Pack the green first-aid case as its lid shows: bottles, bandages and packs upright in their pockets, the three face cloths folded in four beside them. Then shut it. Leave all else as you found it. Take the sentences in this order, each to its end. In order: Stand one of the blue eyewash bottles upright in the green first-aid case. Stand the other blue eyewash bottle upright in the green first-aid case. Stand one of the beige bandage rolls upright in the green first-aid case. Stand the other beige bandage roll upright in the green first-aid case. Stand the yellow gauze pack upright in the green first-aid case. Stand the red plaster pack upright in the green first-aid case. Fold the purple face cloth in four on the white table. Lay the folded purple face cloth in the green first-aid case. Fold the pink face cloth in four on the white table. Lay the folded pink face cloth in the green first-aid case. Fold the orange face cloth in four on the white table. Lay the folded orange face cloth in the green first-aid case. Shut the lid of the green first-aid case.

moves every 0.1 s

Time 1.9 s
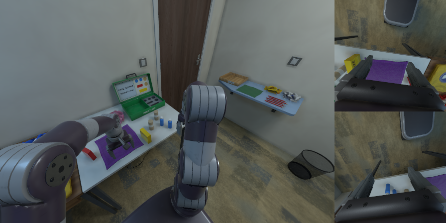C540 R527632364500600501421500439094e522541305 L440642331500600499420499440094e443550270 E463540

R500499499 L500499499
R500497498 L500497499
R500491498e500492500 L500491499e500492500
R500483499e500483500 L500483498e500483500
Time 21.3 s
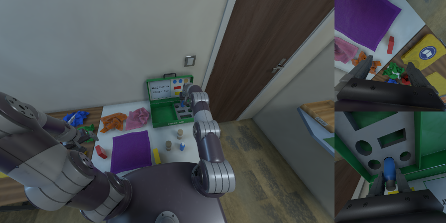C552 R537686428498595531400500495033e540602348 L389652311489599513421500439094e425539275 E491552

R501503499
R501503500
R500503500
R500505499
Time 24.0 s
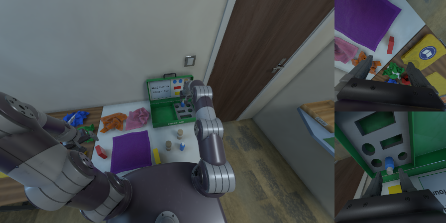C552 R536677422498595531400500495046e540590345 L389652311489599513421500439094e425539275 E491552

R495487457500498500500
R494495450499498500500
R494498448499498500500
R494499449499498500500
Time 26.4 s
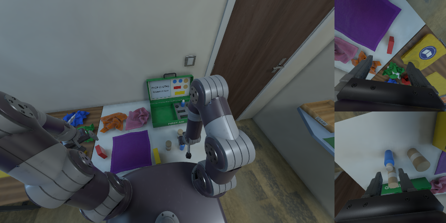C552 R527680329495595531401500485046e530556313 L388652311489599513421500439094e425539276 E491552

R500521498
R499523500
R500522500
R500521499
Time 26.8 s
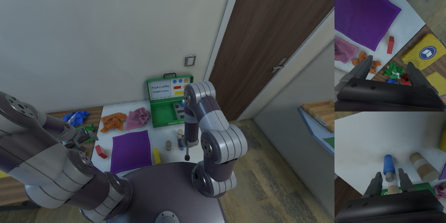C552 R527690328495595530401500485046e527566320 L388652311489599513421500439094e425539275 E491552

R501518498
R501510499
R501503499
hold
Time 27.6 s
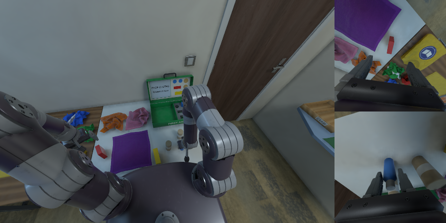C552 R527694328495595530401500485040e526572323 L388652311489599513421500439094e425539275 E491552

hold
R501499499500500500497
hold
R501500499500500500497
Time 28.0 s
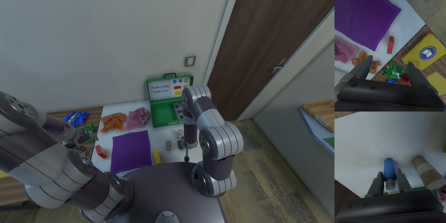C552 R527694328495595530401500485034e526572323 L388652311489599513421500439094e425539275 E491552

hold
R500499499500500500497
hold
hold
hold
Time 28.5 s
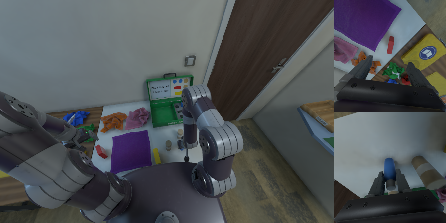C552 R527694328495595530401500485033e526572323 L388652311489599513421500439094e425539275 E491552

R502486502501498500500
R504472504501497500500
R507467507500497500500
R509468513500499500500
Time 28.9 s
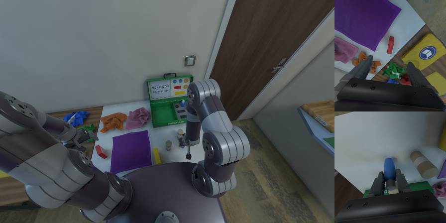C552 R529685330494595531402500481033e531561318 L388652311489599513421500439094e425539275 E491552

R514472525500504500500 L501499499
R518475534500508500500
R520476540500509500500
R518479541500508500500
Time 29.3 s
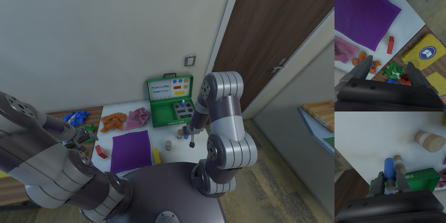C552 R536672346497595531400500491033e540550311 L388652311489599513421500439094e425539275 E491552

R510485543500506500500
R502491546
R496496546
R493499545501499500500
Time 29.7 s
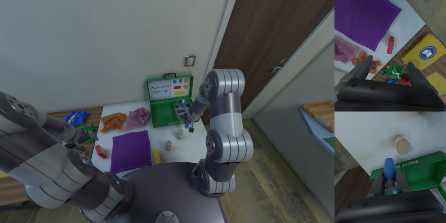C552 R537669363498595530400500495033e540552316 L388652311489598513421500439094e425539275 E491552

R492500545501498500500
R491500545501498500500
R489500546501498500500
R487501547501498500500
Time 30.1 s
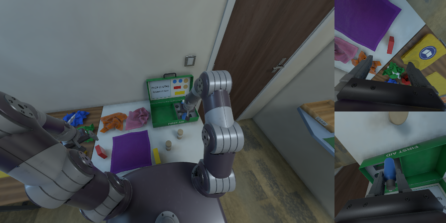C552 R532669384498595530400500492033e537559325 L388652311489598513421500439094e425539275 E491552

R487501547501498500500
R487501546501497500500
R488502545
R489504543
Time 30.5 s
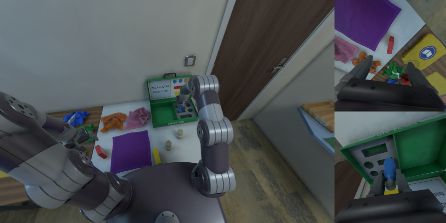C552 R527670404497595530401500489033e535570334 L388652311489598513421500439094e426539275 E491552

R491506538501499500500
R494509533
R495512530
R496514528
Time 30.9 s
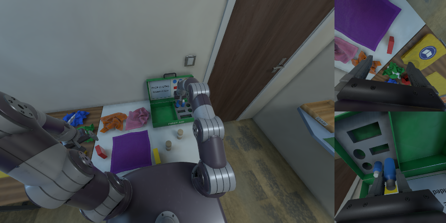C552 R524674419497596529401500488033e533585342 L388652311489598513421500439094e426539275 E491552

R497515520
R499516511
R499515505
R500515500
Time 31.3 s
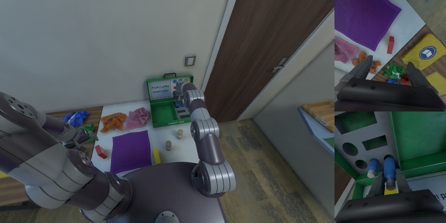C552 R523681426497595530401500488033e532598346 L388652311489599513421500439094e426539275 E491552

R500510499
R501504499
hold
hold
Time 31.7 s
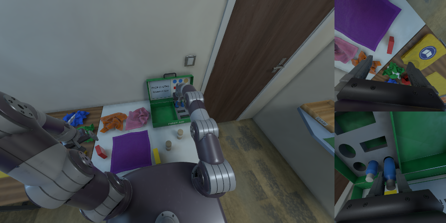C552 R523684426497595530401500488033e532600346 L388652311489599513421500439094e426539275 E491552

R501500499
R501501498
R501502498
R501503499
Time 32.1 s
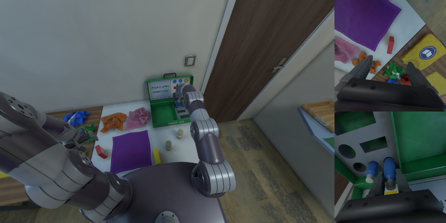C552 R523685426497595530401500488033e532600346 L388652311489599513421500439094e426539275 E491552

R501504499
R501504499
R500505499
R500507499
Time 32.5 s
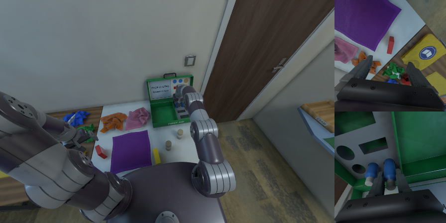C552 R523687426497595530401500488033e533602346 L388652311489599513421500439094e426539275 E491552

R500508499
R501508499
R501507499
R501506499
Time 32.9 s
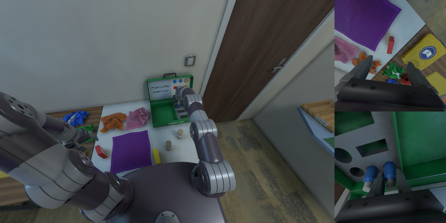C552 R523692426497595530401500488033e532606347 L388652311489599513421500439094e426539275 E491552

R500503499
R500500499
hold
hold
R501500499500499500509
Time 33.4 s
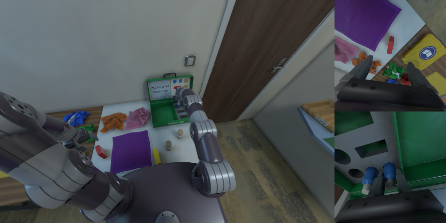C552 R523692426497595531401500488033e532606347 L388652311489599513421500439094e426539275 E491552

hold
hold
hold
hold
hold
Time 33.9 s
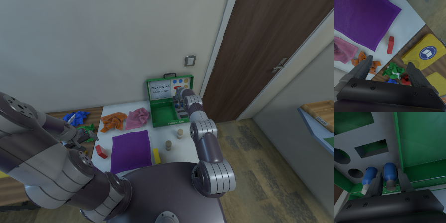C552 R523693426496595530401500487042e533607347 L388652311489599513421500439094e426539275 E491552

R500486498
R501474497
R501469497
R501473496
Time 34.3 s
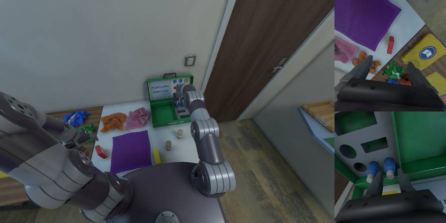C552 R523683425496595531401500487042e533599346 L388652311489599513421500439094e426539275 E491552

R501483497
R501494499
hold
hold
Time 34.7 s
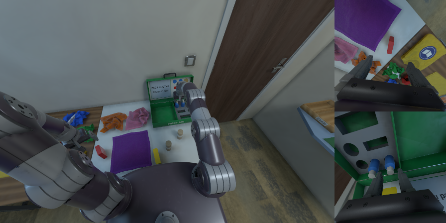C552 R523680425496595530401500487042e533595345 L388652311489599513421500439094e426539275 E491552

R501487482500500500518
R501476465
R501476456
R501484453500499500500
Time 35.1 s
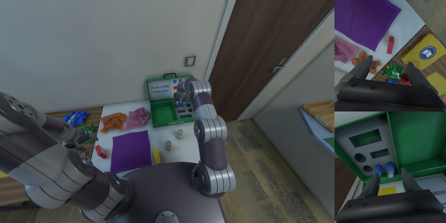C552 R523672411496595531401500487060e533579339 L389652311489599513421500439094e426539275 E491552

R501491453500498500500
R501497452499498500500e500469482 Le500499501
R500499451499498500500
R500499451499498500500
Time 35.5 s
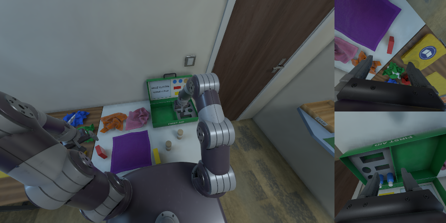C552 R523672390495595532401500484060e533565330 L388652311489599513421500439094e425539275 E491552

R500499450499498500500
R500499451499498500500
R500499451499497500500
R500500451
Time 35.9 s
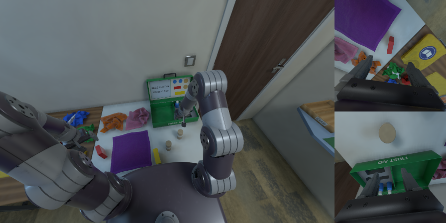C552 R523671369494595531402500481060e533556321 L388652311489599513421500439094e425539275 E491552

R501503454499498500500
R501508458
R502513464500499500500
R503515472
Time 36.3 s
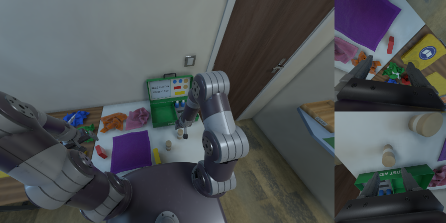C552 R524676353494595531402500479060e532554317 L388652311489599513421500439094e425539276 E491552

R502510484
hold
hold
hold
R501508499
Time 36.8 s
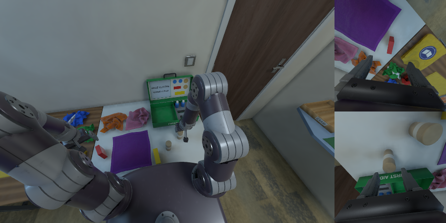C552 R524678351494595531402500479060e531556317 L388652311489599513421500439094e425539275 E491552

R501516500
R500518501
R500517500
R501516499
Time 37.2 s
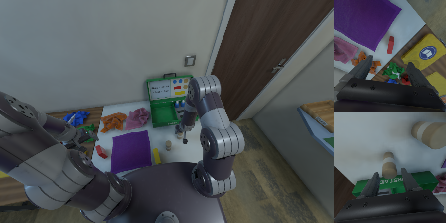C552 R524685351494595530402500479060e530562323 L388652311489599513421500439094e425539275 E491552

R501513498
R501507499500500501500
hold
R500499499500500500500
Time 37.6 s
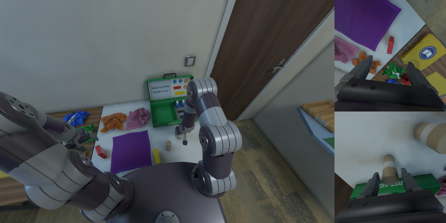C552 R524689351493595530402500479060e530566325 L388652311489599513421500439094e425539275 E491552

R500499499
hold
R501500500500500500497
hold
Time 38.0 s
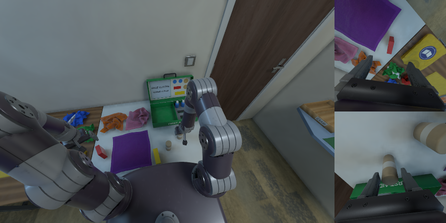C552 R524689351493595530402500479057e530566325 L388652311489599513421500439094e425539276 E491552

R501499499500500500497
hold
R500499499500500500497
hold
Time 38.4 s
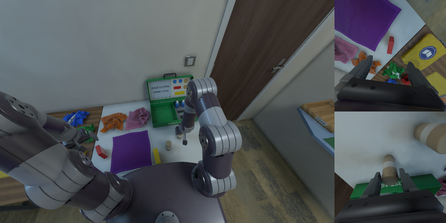C552 R524689351493595530402500479051e530566325 L388652311489599513421500439094e425539275 E491552

R501499499500500500497
R501499499
R501499499500500500497
hold
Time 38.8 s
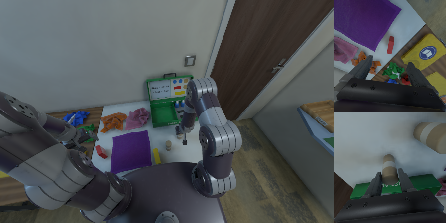C552 R524689351494595530402500479045e530566325 L388652311489599513421500439094e425539275 E491552

R500500499500500500497
hold
R501499499500500500497
R501499499
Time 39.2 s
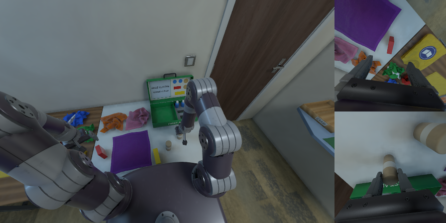C552 R524689351494595530402500479040e530566325 L388652311489599513421500439094e425539275 E491552

R501499499500500500497
hold
R500499500501500501497
hold
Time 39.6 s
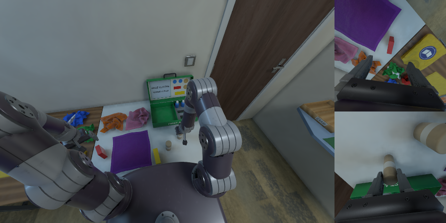C552 R524689351493595530402500479037e530566325 L388652311489599513421500439094e425539275 E491552

R501500499500500500497
hold
R500499499500500500497
R500496500
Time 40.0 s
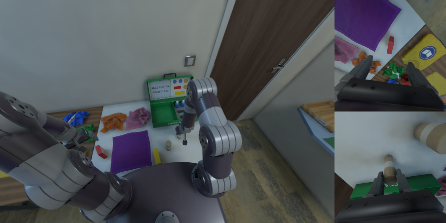C552 R524689351493595530402500479034e530566325 L388652311489599513421500439094e425539275 E491552

R502482501500501500497
R503468502
R505461505500501500500
R507462511500502500497
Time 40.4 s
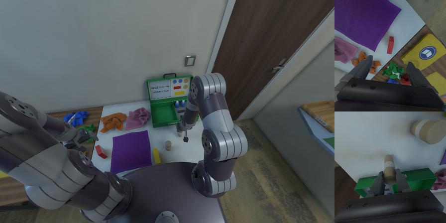C552 R525678352494595530402500480032e532556318 L388652311489599513421500439094e425539275 E491552

R511468525500505500500
R516475537500507500500
R519481543500507500497
R521485545500506500500
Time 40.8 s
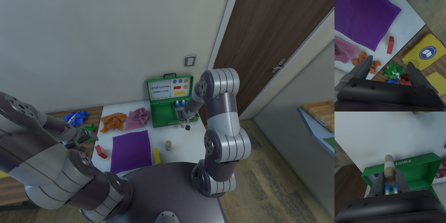C552 R531666366496595530401500489031e537551315 L388652311489599513421500439094e425539276 E491552

R522492546500506500500
R522498546501505500500
R521501546501505499497
R521501546501505499500
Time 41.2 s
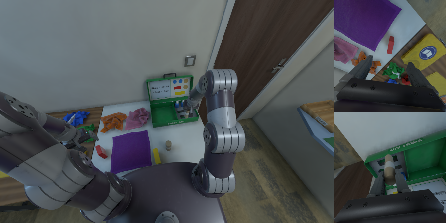C552 R540665387499595530400500497030e541558324 L388652311489598513421500439094e425539275 E491552

R521501546501505500500
R521501545501505500500
R520502545501505499500
R517504545501504499500
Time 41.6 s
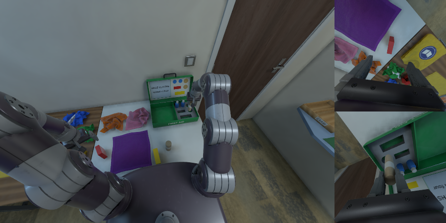C552 R548665407501595530400500504029e545569334 L388652311489598514421500439094e425539275 E491552

R510507540
R503510534
R499512531
R497514528
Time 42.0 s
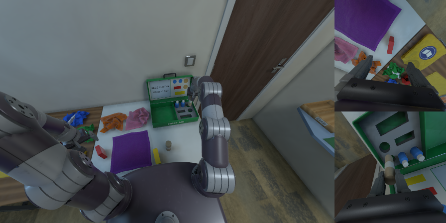C552 R550670425502596530400500506029e546590345 L388652311489598513421500439094e425539275 E491552

R498516520
R499517511501499500500
R499517505
R500516501
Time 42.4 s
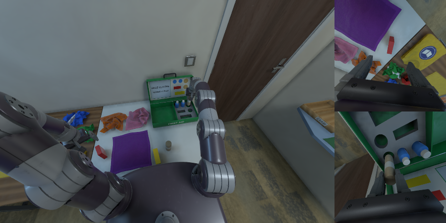C552 R550677429501595530400500505029e546599347 L388652311489599513421500439094e425539275 E491552

R500509499
R500502499
R500499499501500500500
hold
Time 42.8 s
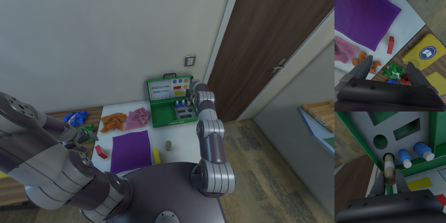C552 R550679429501595531400500505029e546600347 L388652311489599513421500439094e425539275 E491552

hold
R500501498
R501502498
R501502498
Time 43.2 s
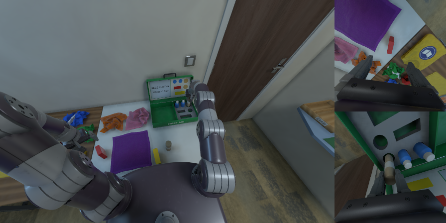C552 R550680429501595531400500505029e546600347 L388652311489599513421500439094e425539275 E491552

R500503498
R500505499
R500506499
R500506499
